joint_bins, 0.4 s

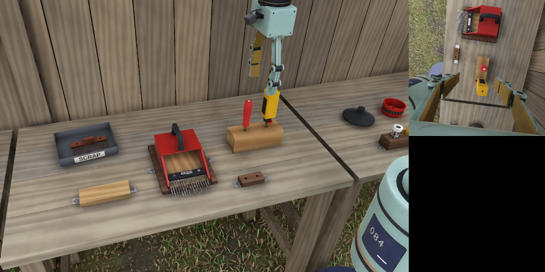R joints 60 16 125 0 39 -60, 310 -479 289, 0 0 -100, 0 -100 0, 110. Torso joints 149. Base. Camera 807 396 825, -26 -74 -61, -95 31 3

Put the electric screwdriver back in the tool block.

done
